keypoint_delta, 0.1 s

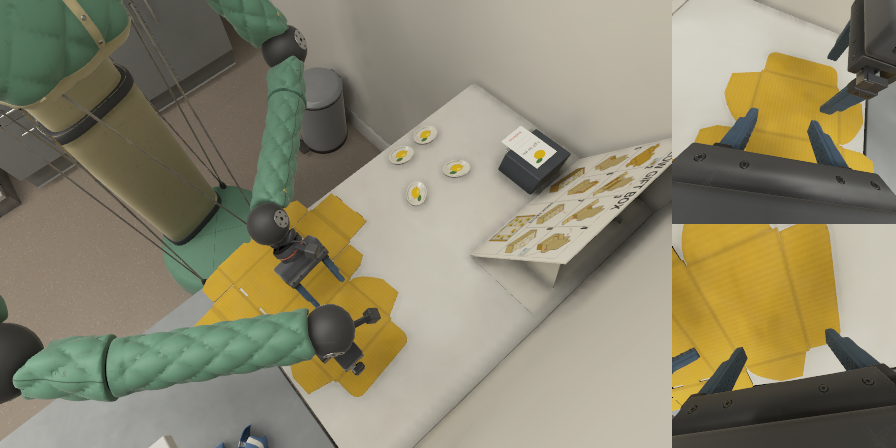R -78 897 127, 0 100 0, 67 0 -74, 110. L -105 880 253, 51 72 -47, -68 0 -73, 70. Base. Camera 967, -9 90 43, 100 10 0

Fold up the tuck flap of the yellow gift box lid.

R524526507494501494507499507 L499538475501498499501497499 B500500500
